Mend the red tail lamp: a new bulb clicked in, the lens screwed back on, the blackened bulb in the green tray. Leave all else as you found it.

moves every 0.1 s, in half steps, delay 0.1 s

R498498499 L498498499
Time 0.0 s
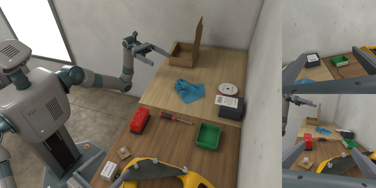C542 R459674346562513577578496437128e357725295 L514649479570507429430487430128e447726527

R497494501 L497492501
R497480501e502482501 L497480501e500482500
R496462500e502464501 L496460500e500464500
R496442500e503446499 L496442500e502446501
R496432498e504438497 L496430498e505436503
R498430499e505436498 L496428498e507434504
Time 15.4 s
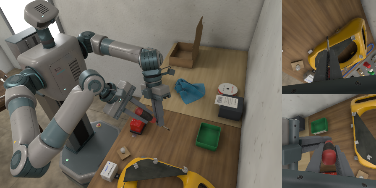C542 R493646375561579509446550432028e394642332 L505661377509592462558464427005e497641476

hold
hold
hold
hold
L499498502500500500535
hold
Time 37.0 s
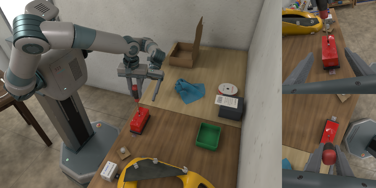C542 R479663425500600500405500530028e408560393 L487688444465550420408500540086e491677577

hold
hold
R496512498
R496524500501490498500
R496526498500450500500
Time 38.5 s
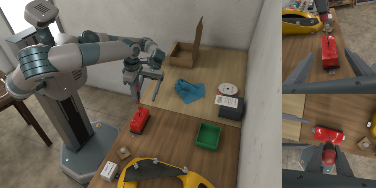C542 R479666425500600499491499400028e415580373 L487688444466550420408500540086e491677577

R498506499502334501500
R498506499502334501500
R498506499502334501500e519560471
R496506498502332501500
R496506498502332501500
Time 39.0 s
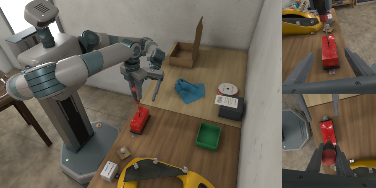C542 R479665425500600499585500447028e418590367 L487688444466550420408500540086e491677577

R496506500500332500500
R496504500500332500500e518554486
R496504500500332500500
R496504500500332500500
R496504500500332500500e514548489
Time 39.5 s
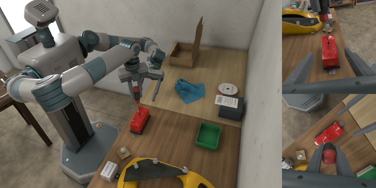C542 R479665425500600500585500553028e420600363 L487688444465550420408500540086e491677577

R496502498500340500500
R496488498500382500500
R496474498500438500500
R496470498500518500500
R496476500500584500500e493468510
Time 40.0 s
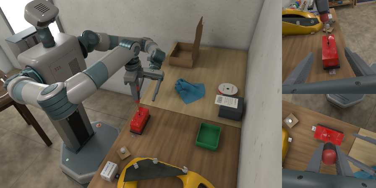C542 R479664425500600500520500598028e421603363 L487688444465550420408499540086e491677577

R497488501500628500500e490462511
R498496499500650500500e489458513
R498498499502658501500
R499498497501664498500
R496498498501666498500e487456513
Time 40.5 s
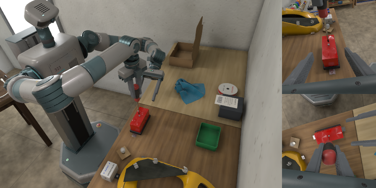C542 R479662425500600500587500550028e419595365 L487688444465550420408500540086e491677577

R496498498501668498500
R496498498500668500500e485450522
R496498498500668500500
R499498497500668500500
R496498498501668498500e484448528
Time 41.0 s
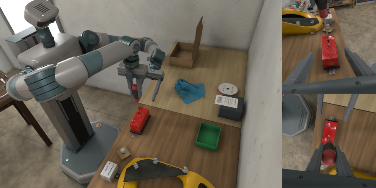C542 R479662425500600500583500444028e416586368 L487688444465550420408499540086e491677577

R496498498501668498500
R495498497500668500500e483442539
R496498498500668500500
R496498498500668500500
R496498500500668500500
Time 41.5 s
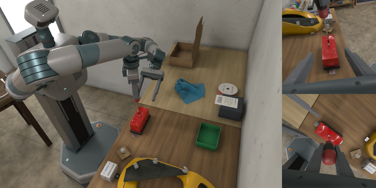C542 R479663425500600500485500401028e412575375 L487688444465550420408500540086e491677577

R496498500500668500500e484442559
R496498500500668500500
R496498500500668500500
R498498499498668499500
R498498499498664499500
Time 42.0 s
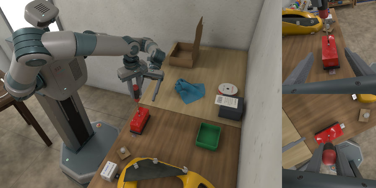C542 R479663425500600501404500470028e409563387 L487688444465550420408499540086e491677577

R498498499500628500500
R498498499500580500500
hold
R496498498
hold
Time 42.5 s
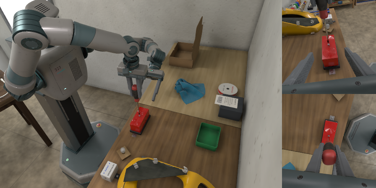C542 R479663425500600500407500537028e407558396 L487688444465550420408500540086e491677577

hold
R496510500
R496522500498490499500
R496524498498448499500e522538455
R496516498500400500500
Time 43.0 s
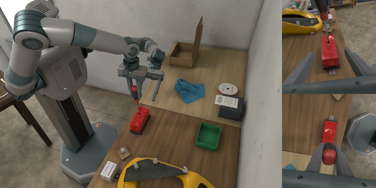C542 R479665425500600500405500532028e408559395 L487688444465550420408500540086e491677577

R497506496500362500500
R497506496502344501500
R499506497502336501500
R499506497502334501500
R499504497502332501500e521568439
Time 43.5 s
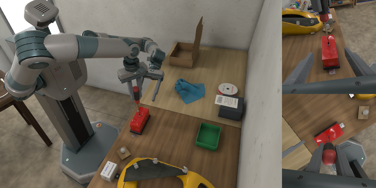C542 R479665425500600499421500439028e412571380 L487688444466550420408500540086e491677577

R499504497502332501500
R498504499502332501500
R498504499500332500500
R498504499500332500500e521566461
R498504499502332501500
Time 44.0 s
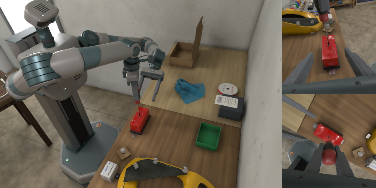C542 R479665425500600499520499402028e415582371 L487688444466550420408500540086e491677577

R498504499502332501500
R497504501502332501500e520560474
R497504501500332500500
R497504501500332500500
R497504501500332500500e517554484
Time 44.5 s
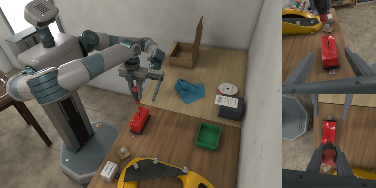C542 R479665425500600499597499475028e418593366 L487688444466550420408500540086e491677577

R496504500500332500500
R496504500500332500500
R496504500500332500500e514548489
R496504500500334500500
R496502500500342500500
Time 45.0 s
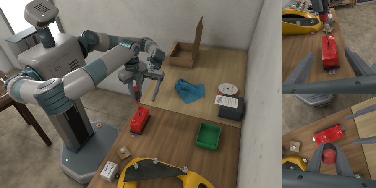C542 R479665425500600500566500575028e421601363 L487688444466550420408500540086e491677577

R496488500500382500500
R496474498500434500500
R496470498500510500500
R496476500500578500500e494470508
R497488501500626500500e492460512
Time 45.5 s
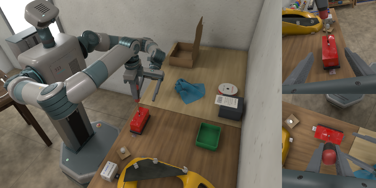C542 R479662425500600500536500593028e421603363 L487688444465550420408500540086e491677577

R500494500500648500500e489458513
R498498499500658500500
R499498497501662498500
R496498498501666498500e487456513
R496498498501668498500
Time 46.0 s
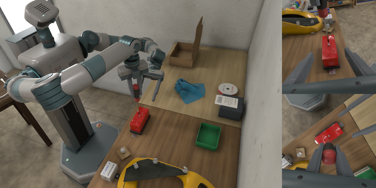C542 R479662425500600500598500517028e419594365 L487688444465550420408499540086e491677577

R496498498501668498500
R498498499501668498500e487452522
R498498499501668498500
R496498498500668500500e485446530
R495498497500668500500
